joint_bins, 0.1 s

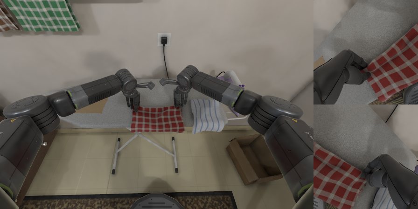R joints 69 22 -80 68 59 -73 44, 561 -112 913, -35 -2 -94, 94 5 -35, 0, tips 12 57 119, 21 49 123, 3 61 126, -12 48 119, -28 54 110. L joints 70 24 -83 74 60 -73 50, 540 109 910, -35 2 -94, -94 4 35, 0, tips 16 -43 124, 21 -57 126, 4 -57 125, -13 -63 121, -28 -60 109. Torso joints 389. Base. Head 0 49. Camera 73 0 1484, 66 0 -75, 0 -100 0

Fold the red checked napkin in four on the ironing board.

127 126 128 124 129 129 126 0 128 128 128 128 128 128 128 128 128 128 128 128 128 128 128 127 126 128 124 129 128 126 0 128 128 128 128 128 128 128 128 128 128 128 128 128 128 128 128 128 128 128 128 128
